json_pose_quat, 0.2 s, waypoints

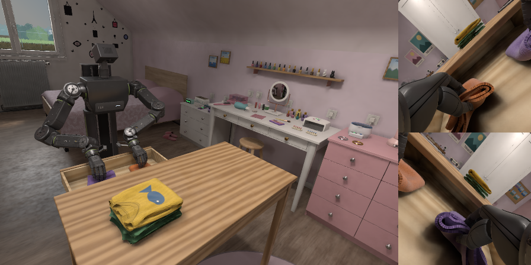R 616 -235 740, 31 0 -95, 95 1 31, 6, tips 13 30 105, 18 50 106, 2 48 106, -10 42 102, -23 42 92. L 615 -34 740, 32 0 -95, -95 0 -32, 7, tips 13 -29 105, 18 -48 106, 3 -48 105, -11 -40 102, -24 -42 92. Base. Camera 1575 -502 1387, -67 64 -37, 66 75 8
{"right": {"position": [0.616, -0.235, 0.740], "rotation": [0.111, 0.695, 0.701, 0.113], "gripper": 0.006, "thumb": [0.013, 0.030, 0.105], "index": [0.018, 0.050, 0.106], "middle": [0.002, 0.048, 0.106], "ring": [-0.010, 0.042, 0.102], "little": [-0.023, 0.042, 0.092]}, "left": {"position": [0.615, -0.034, 0.740], "rotation": [0.114, -0.700, 0.696, -0.112], "gripper": 0.007, "thumb": [0.013, -0.029, 0.105], "index": [0.018, -0.048, 0.106], "middle": [0.003, -0.048, 0.105], "ring": [-0.011, -0.040, 0.102], "little": [-0.024, -0.042, 0.092]}, "base": [0.000, 0.000, 0.000]}

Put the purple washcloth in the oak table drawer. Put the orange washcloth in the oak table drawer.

{"right": {"position": [0.615, -0.231, 0.733], "rotation": [0.105, 0.696, 0.702, 0.106], "gripper": 0.000, "thumb": [0.015, 0.049, 0.097], "index": [0.017, 0.038, 0.101], "middle": [0.003, 0.042, 0.104], "ring": [-0.010, 0.040, 0.101], "little": [-0.023, 0.043, 0.092]}, "left": {"position": [0.614, -0.038, 0.732], "rotation": [0.107, -0.701, 0.697, -0.105], "gripper": 0.000, "thumb": [0.015, -0.050, 0.097], "index": [0.017, -0.036, 0.102], "middle": [0.003, -0.043, 0.103], "ring": [-0.010, -0.039, 0.101]}, "base": [0.000, 0.000, -0.001]}
